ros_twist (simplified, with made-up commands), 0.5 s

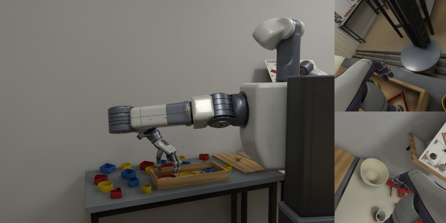R 556 -285 1141, 0 0 -100, 100 0 0, 96, tips 15 -12 123, 21 106 124, 4 106 125, -13 107 122, -28 104 102. L 371 390 888, 1 -1 -100, 46 89 0, 61, tips 15 -9 125, 24 -85 126, 6 -85 125, -10 -40 66, -21 -39 60. Base. Camera -766 445 1281, 99 -5 -11, -6 -100 -3

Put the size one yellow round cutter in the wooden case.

right_twist: {linear: {x: 0.000, y: 0.000, z: 0.000}, angular: {x: 0.00, y: 0.00, z: 0.00}}
right_gripper: {position: 0.096}
right_thumb: {thumb_x: 0.000, thumb_y: 0.000, thumb_z: 0.000}
right_index: {index_x: 0.000, index_y: 0.000, index_z: 0.000}
right_middle: {middle_x: 0.000, middle_y: 0.000, middle_z: 0.000}
right_ring: {ring_x: 0.000, ring_y: 0.000, ring_z: 0.000}
right_little: {little_x: 0.000, little_y: 0.000, little_z: 0.000}
left_twist: {linear: {x: -0.079, y: 0.166, z: -0.034}, angular: {x: 0.01, y: 0.00, z: -0.07}}
left_gripper: {position: 0.062}
left_thumb: {thumb_x: 0.000, thumb_y: 0.000, thumb_z: 0.000}
left_index: {index_x: 0.000, index_y: 0.000, index_z: 0.000}
left_middle: {middle_x: 0.000, middle_y: 0.000, middle_z: 0.000}
left_ring: {ring_x: 0.000, ring_y: 0.000, ring_z: 0.000}
left_little: {little_x: 0.000, little_y: 0.000, little_z: 0.000}
cmd_vel: {linear: {x: 0.000, y: 0.000}, angular: {z: 0.000}}
